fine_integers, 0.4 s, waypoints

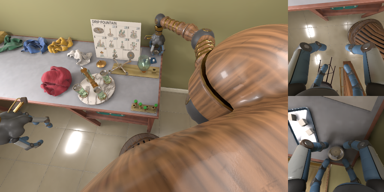R 760 -625 877, 0 0 -100, 31 -95 0, 72, tips 0 -46 179, 46 0 179, 0 46 179, -46 0 179. L 460 359 1050, 0 0 -100, 0 -100 0, 90, tips 0 55 179, 55 0 179, 0 -55 179, -55 0 179. Base. Camera 90 -36 1608, 39 -26 -89, -55 -83 0
75974,-62503,87651,-30986,-4932,-75,7216,0,-4577,17900,4574,-1,17869,-19,4598,17878,-4600,-15,17856,45972,35888,104991,-31412,-21,39,8983,0,5470,17916,5474,0,17872,1,-5473,17873,-5473,1,17872,0,0,0

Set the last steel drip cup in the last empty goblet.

75913,-62508,86959,-31003,-4921,-89,7224,0,-4632,17819,4603,-1,17913,-19,4630,17862,-4612,-15,17850,45968,35893,104993,-31414,-21,46,8974,0,5493,17921,5432,0,17934,1,-5433,17935,-5433,1,17934,9,-7,0
